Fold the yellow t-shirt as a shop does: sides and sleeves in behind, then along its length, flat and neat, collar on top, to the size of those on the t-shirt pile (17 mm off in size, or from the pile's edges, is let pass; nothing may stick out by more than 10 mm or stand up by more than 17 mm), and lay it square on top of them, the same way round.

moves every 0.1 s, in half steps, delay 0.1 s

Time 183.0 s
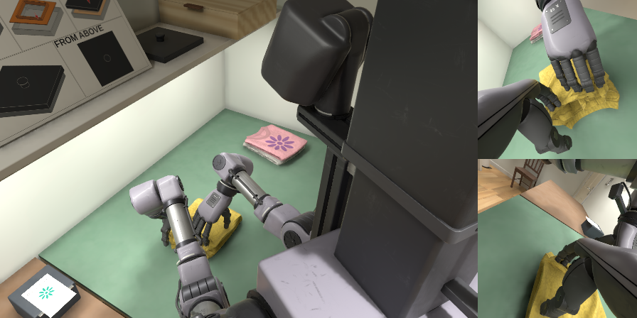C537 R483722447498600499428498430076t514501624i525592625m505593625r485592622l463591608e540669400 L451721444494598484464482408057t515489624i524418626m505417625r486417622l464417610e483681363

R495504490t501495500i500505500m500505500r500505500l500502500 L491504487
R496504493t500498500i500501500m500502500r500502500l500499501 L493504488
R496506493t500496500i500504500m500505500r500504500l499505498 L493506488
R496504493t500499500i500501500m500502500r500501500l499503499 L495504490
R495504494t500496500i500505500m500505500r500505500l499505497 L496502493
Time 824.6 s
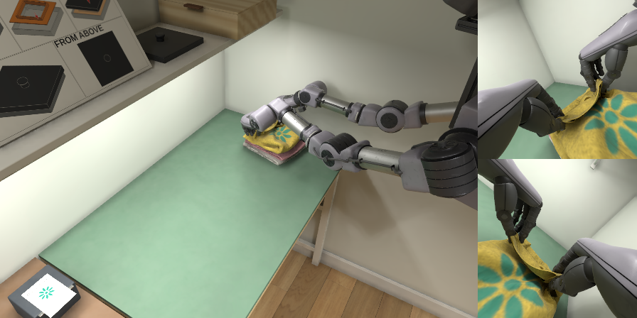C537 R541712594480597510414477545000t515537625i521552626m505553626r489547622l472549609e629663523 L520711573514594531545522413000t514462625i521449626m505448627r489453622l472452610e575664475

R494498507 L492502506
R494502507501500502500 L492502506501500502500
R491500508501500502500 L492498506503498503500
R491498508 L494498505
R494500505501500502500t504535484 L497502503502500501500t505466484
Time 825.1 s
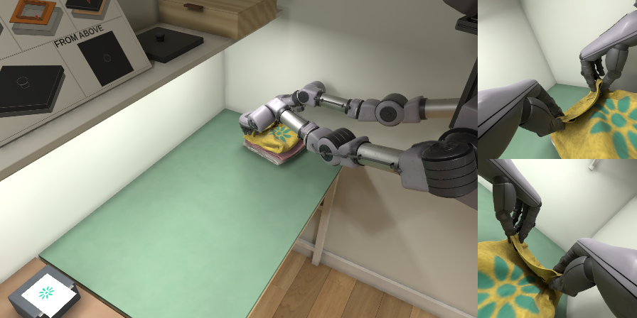C537 R538711596478597511414475545000t515537625i521552626m505553626r489547622l472549609e628658526 L518711575512593533545525414000t514462625i521449626m505448627r489453622l472452610e573661476

R495500503t503526489i499487494m500494496r500503500l499503500 L496500505501500502500t504474489i499513495m500508495r500497500l499496500
R495502503503500503500t501515495i499494497m500496498r500504500 L496498505503500505500t502485495i500506497m500505496l500498499
R494498505505500506500t500502498i500503499m500502499r499509500l499506500 L498498506505498506500t501498499i500497500m500498498r499493500l498492501
R495498503504500507500t500503499i500500499m500499499r500504500 L498500506506498508500t501495499i500499499m500501498r500497500l499497500
R498498501503500509500t500499499i500503499m500502499r499506500l499505500 L501498504506498508500t501498498i501492500m500499498r500495500l499495500
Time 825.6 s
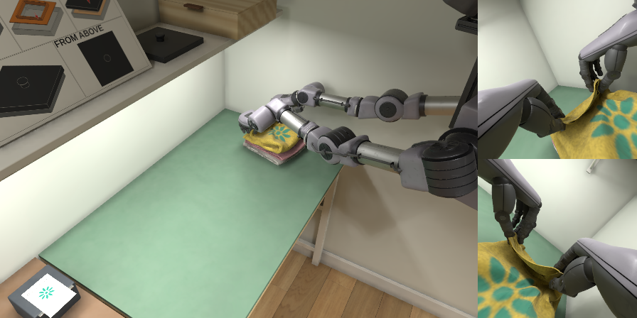C537 R537711597474596514415471544002t515538625i521555626m505555626r489553622l471553609e627655527 L517711576509593536544529415001t514463626i521449626m505446626r489448622l471447610e573660477

R498496501503500509500t500500499i500501499r500502500 L499496504506498508500t501495498m500501498r500499500l500500499
R498498501504500507500t500497499i501505499m500505499r500505500l499506500 L499498504506498508500t501498498i501492497m500498499r500496500l499496500
R495496503504500507500t500498500i500502500m500503500r500502500l499503500 L498496506506498508500t501498499r500498500l500498500
R495496503503500509500t501495500i500504500m500504500r500505500l499505500 L499496504506498508500t501503499i500495499m500495500r500495500l499495500
R497496503505500510500t500497500 L499496504508498509500t500505499i500499501r500496500l499496500
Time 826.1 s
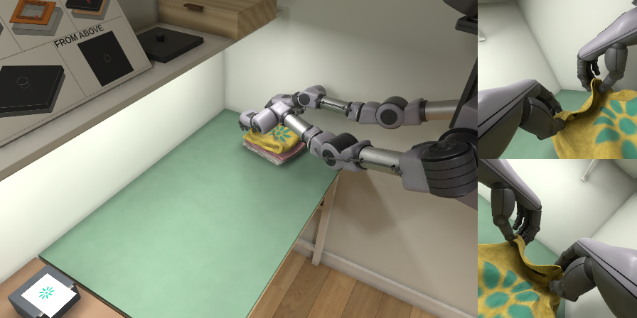C537 R535710598466592517418462543010t515535624i522559625m505560625r488559622l469560609e629661525 L516710578500591542543538418004t516461623i522439624m505443625r488443622l470443609e576665476

R498498501506500508500t500494500i500505500m500505500r499506500l499506500 L499498504508498509500t500509501i500497502m500494501r499493500l499494500
R496498501504500507500t500498500i500502500m500502500r500502500l500502500 L499498504506498508500t499506501i500499501r500496500
R496494501503500509500t500496500i500505500m500504500r500504500l499504500 L499494504507498506500t500507501i500496500m500494500r499494500l499494500
R498496501503500509500i500502500m500502500r500502500l500502500 L499494504507498506500t500503500i500499500m500498500r500498500l499497500
R498498501504500507500t500495500i500505500m500505500r500505500l499505500 L501496502506500508500t500505500i500496500m500496500r500495500l499495500
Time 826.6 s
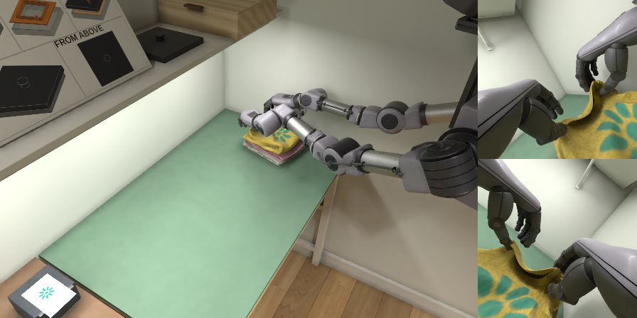C537 R534709598459589521421454541019t515530624i522564625m505564625r488564622l468565609e630664524 L516709579494588547542545421019t515470624i522436625m505436625r488436622l468435609e578668475

R497496503504500507500t500498500i500502500m500502500r500502500l500502500 L499496504508500509500t500502500i500499500m500499500r500498500l500498500
R497494503504500507500t500495500i500505500m500505500r500505500l499504500 L497494503507498506500t500505500i500495500m500495500r500495500l499496500
R498496501503500505500t500493500i501507500m500506500r499507500l499506500 L499498502503498503500t500507500i501493500m500493500r499493500l499494500
Rt500490500i501510500m500510500r499510500l498509500 L500500500502500501500t500510500i501490500m500490500r499490500l498491500
Rt500489500i501511500m500511500r499511500l498509500 Lt500511500i501489500m500489500r499489500l498490500
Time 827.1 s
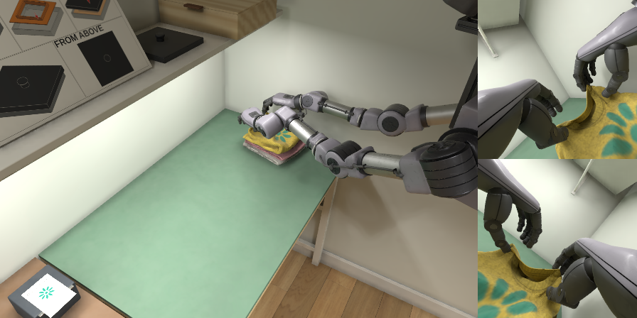C537 R534708599454586524424449540034t515523624i523572625m505571625r487572622l467572609e631666523 L516708580489585551540551424032t515477624i523429625m505429625r487429622l467429609e580671474

Rt500490500i501509500m500509500r499509500l498507500 Lt500510500i501490500m500490500r499490500l498492500
Rm500506500l499505500 Lt500507500l499494500
Rl499504500 Ll499496500
hold
hold
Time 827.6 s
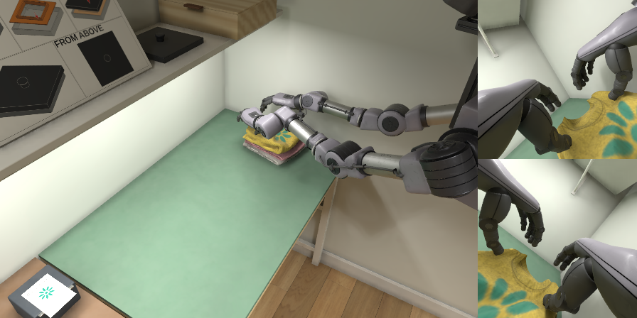C537 R533708599454586524424449540056t515511624i524582625m505582625r486582622l465582609e631666523 L515708580489585551540551424055t515488624i524418625m505418625r486417622l465418609e580671474

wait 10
R500498500 L500498500
R500496500 L500496500
R500492500 L502492501
R501488498 L502488501
R501482498 L500484500
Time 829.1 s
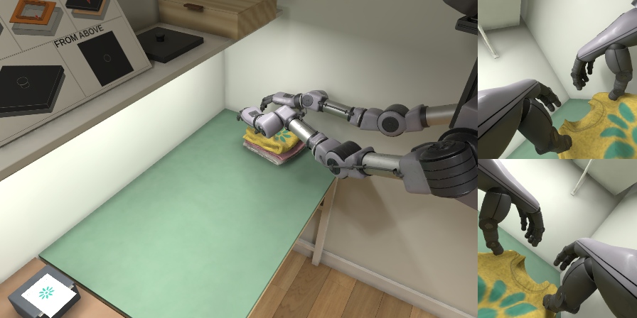C537 R534707599454586524424449540056t515511624i524582625m505582625r486582622l464583609e631667523 L516706580489585551540551424056t515488624i524418625m505418625r486417622l464417609e580671474

R500480500 L500480500
R502476501 L501476498
R502476499t500501500m500499500 L503476497r500501500l500501500
R506476495499500498500 L502476492498502499500
R507476492497498495500i500499500r500499500l500499500 L504476487495502496500t500499500i500501500m500501500
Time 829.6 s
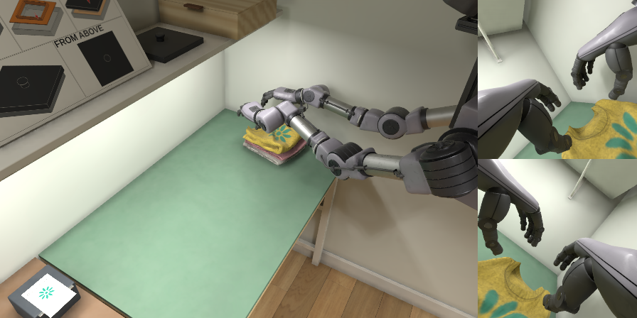C537 R534701598455586524424449540056t515511624i524582625m505582625r486582622l464583609e631668522 L516701579489585551540551424056t515488624i524418625m505418625r486418622l465418609e581672474

R509474490496498493500 L504474480493504496500r500501500
R512474487495498490500t500502500i500498500m500499500r500498500l500498500 L507474477491506495500t500498500i500502500m500502500r500502500l500501500
R515476486495498490500t500504500 L506476473489506495500t500496500i500502500m500501500
R517476486495498490500t500509500i500496500m500498500r500498500 L507478471489506495500t500499500m500501500
R516482488495498490500t500501500i500499500m500500501r500499500l500499500 L506482473491504495500t500497500i500502500m500501500l500501500
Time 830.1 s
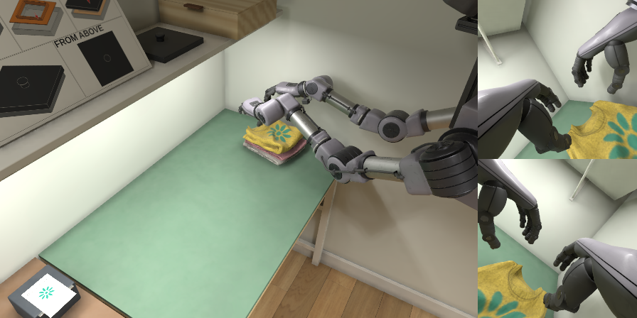C537 R538694595461590519420456540051t515514624i524580625m505581625r486581622l465581609e631670520 L517694573495589545538543418051t515486624i524420625m505420625r486420622l465419609e581674472

R512486489497498491500m500499500 L505484476491504495500t500501500i500501500
R506490493498498493500 L503490484
R503494497 L500494492497502497500t500501500
R502498499 L501498496
R502500499
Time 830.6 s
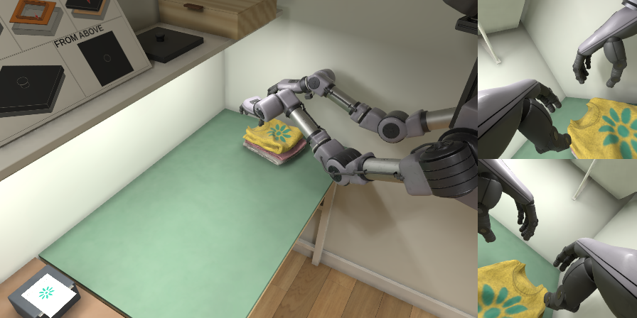C537 R540691593466593517417462540050t515515624i523579625m505580625r486580622l465580609e631670519 L519691568499592540538537415051t515486624i523421625m505420625r486420622l465420609e581675471

hold
hold
B499500500
B490499500
B475497500
R506504495498500499500 B462495500
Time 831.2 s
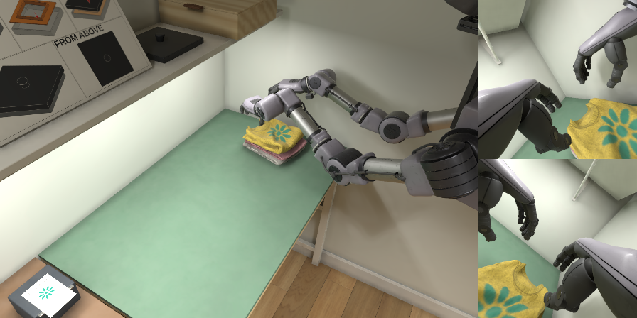C537 R541690592466592517417462540050t515515624i523579625m505580625r486580622l465580609e632670518 L520690567499592540537537415051t515486624i523421625m505420625r486420622l465420609e582675470

B457495500
R502502499 B463496500
B477497500
hold
hold
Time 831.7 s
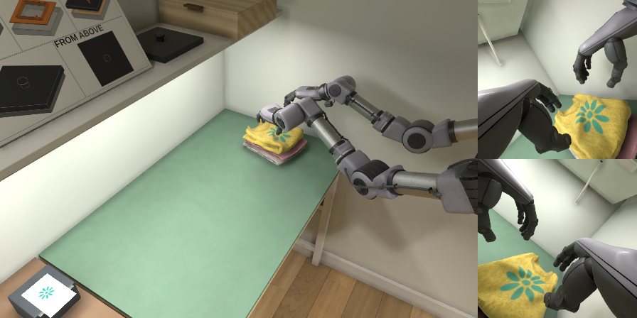C537 R556692579466593516417463540050t515515624i523579625m505580625r486580622l465580609e646670506 L535692554499592540538537415051t515486624i523421625m505420625r486420622l465420609e596675458

hold
hold
hold
hold
hold
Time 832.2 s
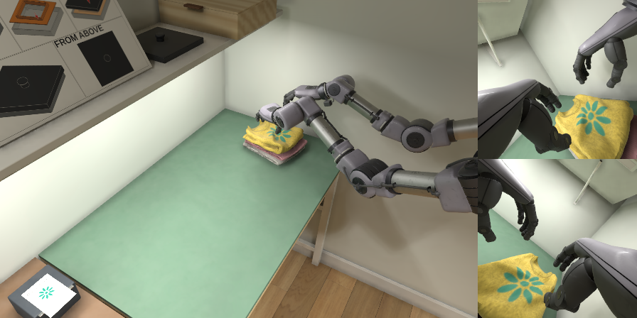C537 R555691580466593516417463540050t515515624i523579625m505580625r486580622l465580609e646670506 L534691555499592540538537415051t515486624i523421625m505420625r486420622l465420609e596675458

R500502500 L501502502
R500506500t500499500 L503506503501500502500i500499500
R498510501501500502500 L505510506
R498516501503498505500i500501500m500501500r500501500l500501500 L506514508503500503500t500501500m500499500
R496522501502498507500 L507518512505498506500
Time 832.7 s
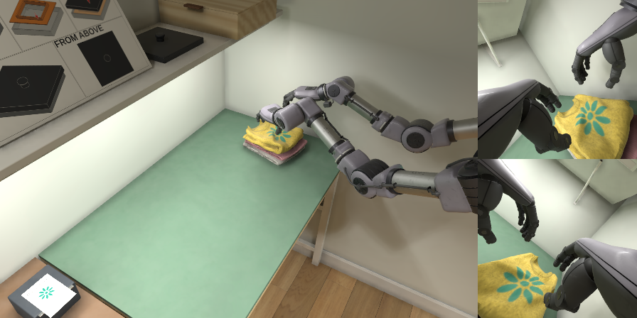C537 R555693580465592517417461540051t515514624i523579625m505580625r486580622l465580609e646671506 L534693556498591541537538415051t515486624i523420625m505420625r486420622l465420609e596676458

R496524501502500507500t500499500 L510522515504498507500i500499500r500499500l500499500
R495526503504500507500 L511526518506500508500
R495526503504498507500t500498500i500501500m500501500r500501500l500501500 L510526515506500508500t500501500i500499500m500499500
R495528503505498506500 L509526513504500507500r500499500
R498526501 L507522511505500506500
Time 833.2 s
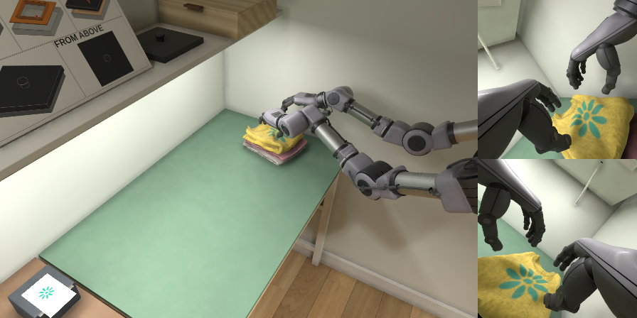C537 R553699581459589519419455538053t515513624i524581625m505581625r486581622l465581609e648673505 L537699560492589545535545418053t515487624i524419625m505419625r486419622l465419609e600677458

R498524501501500502500 L504522507
R498520499 L503522503
R498520499 L501522502499500502500
R500520500 L500522500
R500518500 L500520500
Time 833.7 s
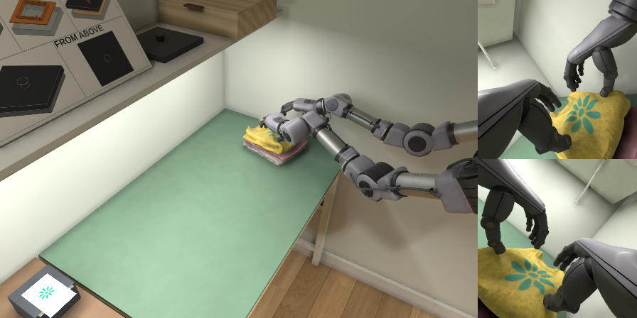C537 R553706581458588519420453537054t515512624i524581625m505581625r486581622l465582609e649674506 L537705562489588546534547418054t515487624i524419625m505419625r486419622l465419609e601678458

R500518500 L500518500
R500516500 L500518500
R500516500 L500518500
R500514500 L500516500
R500512500 L500512500
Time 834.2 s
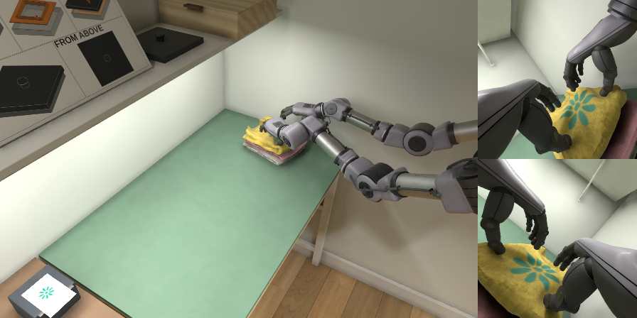C537 R553710581458588519420453537054t515512624i524581625m505581625r486581622l465582609e649674506 L537710562489588546534547418054t515487624i524419625m505419625r486419622l465419609e601679458

R500508500 L500510500
R500506500 L502508499
R500504500 L502506499
R500504500
Rt501500501
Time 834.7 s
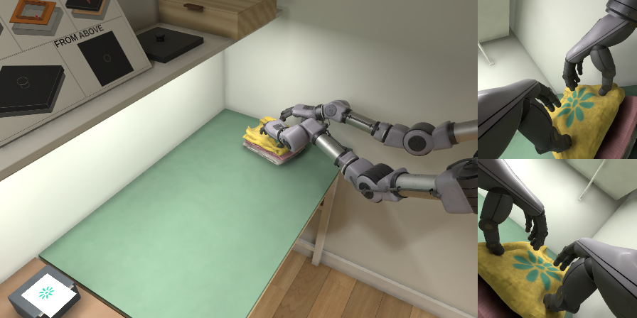C537 R553712581458588520420453537054t515512624i524581625m505581625r486582622l465582609e649674506 L538712562489588546534547418053t515487624i524419625m505419625r486419622l465419609e601679457

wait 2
L500502500t500501501
R501502498
Rt500499500 L501502498
R501504498
R501504496 L503504497
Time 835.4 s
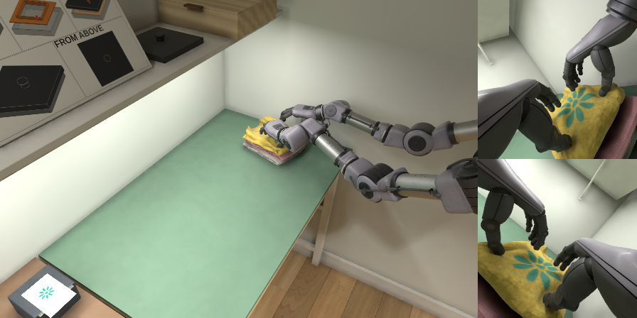C537 R553712581458589520420453537053t515513625i524581625m505581625r486582622l465582609e649674506 L538712562489588546534547418054t515487625i524419625m505419625r486419622l465419609e601679457

R504504495 L503502497
R504502493 L504502495
R504502493 L504500495t500502499
R505502491 L504502493
R507502490t500497499 L504502493t500503499
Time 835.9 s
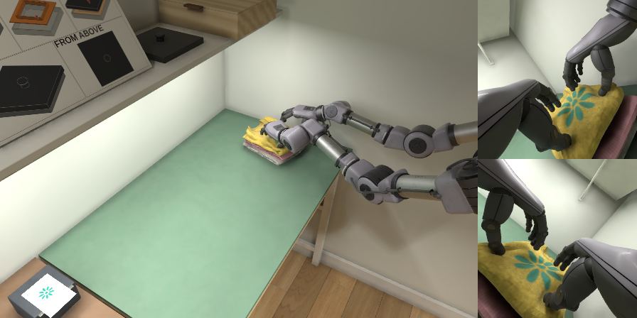C537 R553712580458588520420453537052t515514625i524581625m505581625r486581622l465582609e650676505 L538712561489588546534547418053t515486625i524419625m505419625r486419622l465419609e602680457

R507502490 L504502493
R505502491 L504500493
R504500495t500496500 Lt500503500
R503500497t500496500 L501500496
hold
